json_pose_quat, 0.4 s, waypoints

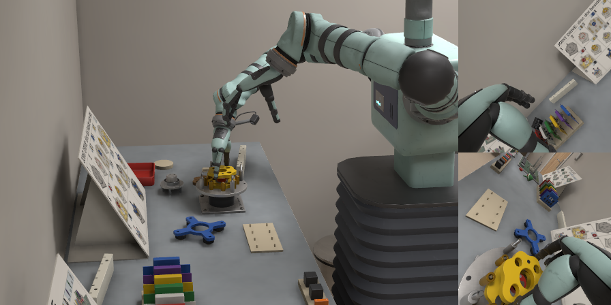R 450 -249 108, 0 1 -100, 44 90 1, 50, tips 13 -4 105, 13 79 106, 5 38 53. L 437 239 404, 0 0 -100, -100 0 0, 81, tips 13 10 103, 18 -89 104, 3 -90 105. Base. Camera 646 1688 859, -11 -94 -34, -99 11 0
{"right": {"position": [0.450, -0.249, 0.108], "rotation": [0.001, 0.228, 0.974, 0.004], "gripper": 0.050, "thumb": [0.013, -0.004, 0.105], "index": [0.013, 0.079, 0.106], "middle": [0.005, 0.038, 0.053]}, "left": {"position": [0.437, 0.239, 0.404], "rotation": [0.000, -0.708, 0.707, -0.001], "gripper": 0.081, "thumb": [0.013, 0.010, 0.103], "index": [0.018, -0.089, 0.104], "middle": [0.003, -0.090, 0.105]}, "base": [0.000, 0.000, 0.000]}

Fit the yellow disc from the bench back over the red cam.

{"right": {"position": [0.450, -0.251, 0.093], "rotation": [0.004, 0.229, 0.973, 0.003], "gripper": 0.035, "thumb": [0.013, 0.003, 0.106], "index": [0.012, 0.071, 0.106]}, "left": {"position": [0.437, 0.239, 0.405], "rotation": [0.000, -0.707, 0.707, 0.000]}, "base": [0.000, 0.000, -0.001]}
